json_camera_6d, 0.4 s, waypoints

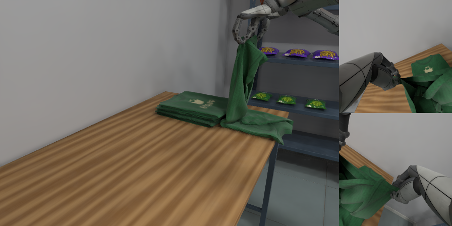R 396 -340 1203, -16 88 45, -84 -36 41, 1, tips 17 44 134, 25 61 136, 7 60 136, -11 53 131. L 289 -289 1035, -19 90 39, 96 25 -12, 0, tips 18 -46 133, 25 -59 135, 7 -59 135, -11 -54 132. Base. Camera 475, 0 -93 -36
{"right": {"position": [0.396, -0.340, 1.203], "rotation": [-0.521, 0.306, -0.796, -0.838, -0.362, 0.409], "gripper": 0.001, "thumb": [0.017, 0.044, 0.134], "index": [0.025, 0.061, 0.136], "middle": [0.007, 0.060, 0.136], "ring": [-0.011, 0.053, 0.131]}, "left": {"position": [0.289, -0.289, 1.035], "rotation": [0.206, -0.353, 0.913, 0.960, 0.254, -0.118], "gripper": 0.000, "thumb": [0.018, -0.046, 0.133], "index": [0.025, -0.059, 0.135], "middle": [0.007, -0.059, 0.135], "ring": [-0.011, -0.054, 0.132]}, "base": [0.000, 0.000, 0.000]}

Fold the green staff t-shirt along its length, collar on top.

{"right": {"position": [0.372, -0.350, 1.220], "rotation": [-0.521, 0.306, -0.797, -0.828, -0.406, 0.386], "gripper": 0.000, "thumb": [0.018, 0.054, 0.130], "index": [0.024, 0.054, 0.133], "middle": [0.006, 0.055, 0.134], "ring": [-0.011, 0.053, 0.131]}, "left": {"position": [0.268, -0.300, 1.051], "rotation": [0.135, -0.354, 0.926, 0.962, 0.272, -0.036], "gripper": 0.000, "thumb": [0.018, -0.052, 0.131], "index": [0.024, -0.054, 0.134], "middle": [0.006, -0.057, 0.134], "ring": [-0.011, -0.054, 0.132]}, "base": [0.000, 0.000, 0.000]}
